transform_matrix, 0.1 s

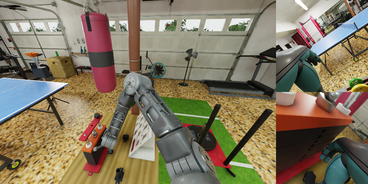R 412 -520 92, 0 0 -100, 42 -91 0, 62, tips 15 8 124, 24 85 125, 6 85 125, -10 40 66. L 499 341 366, 39 -1 -92, -92 0 -39, 96, tips 15 12 123, 21 -106 124, 4 -106 125, -13 -107 122. Base. Head -85 30. Camera 168 -90 801, 7 -86 -50, -100 -9 0
right matrix: 0.907 0.421 0.001 0.412 0.421 -0.907 -0.001 -0.520 0.001 0.001 -1.000 0.092; gripper: 0.062; thumb: 0.015 0.008 0.124; index: 0.024 0.085 0.125; middle: 0.006 0.085 0.125; ring: -0.010 0.040 0.066
left matrix: -0.004 -0.922 0.388 0.499 -1.000 0.001 -0.006 0.341 0.005 -0.388 -0.921 0.366; gripper: 0.096; thumb: 0.015 0.012 0.123; index: 0.021 -0.106 0.124; middle: 0.004 -0.106 0.125; ring: -0.013 -0.107 0.122
base: 0.000 0.000 0.000
head: -1.485 0.522

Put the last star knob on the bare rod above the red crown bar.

right matrix: 0.907 0.422 0.001 0.411 0.422 -0.907 0.000 -0.520 0.001 0.000 -1.000 0.062; gripper: 0.053; thumb: 0.015 0.013 0.124; index: 0.024 0.082 0.125; middle: 0.007 0.083 0.125; ring: -0.010 0.040 0.065
left matrix: -0.004 -0.922 0.388 0.499 -1.000 0.001 -0.006 0.341 0.005 -0.388 -0.922 0.366
head: -1.482 0.524
